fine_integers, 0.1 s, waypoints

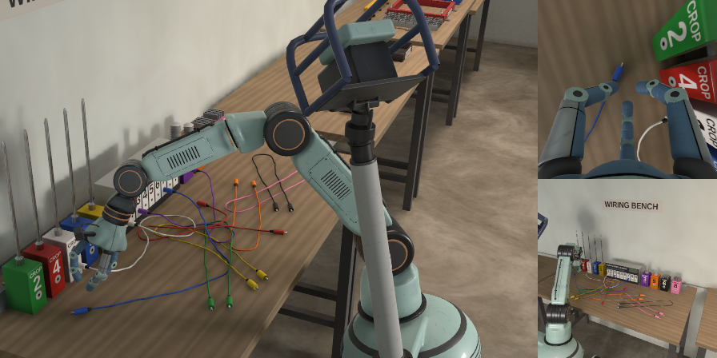R 545 362 66, 26 38 -89, 71 -69 -9, 29, tips 0 -23 147, 19 11 146, -19 12 147. Base. Camera -301 1491 1005, 32 -84 -45, -93 -37 3
54482,36168,6610,-26108,-10720,-5732,2906,0,-2266,14653,1925,1118,14617,-1945,1164,14651,0,0,0

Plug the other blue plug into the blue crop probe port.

54734,38546,5213,-26052,-10317,-5525,2922,0,-2258,14653,1890,1107,14618,-1886,1111,14634,-18,-11,0
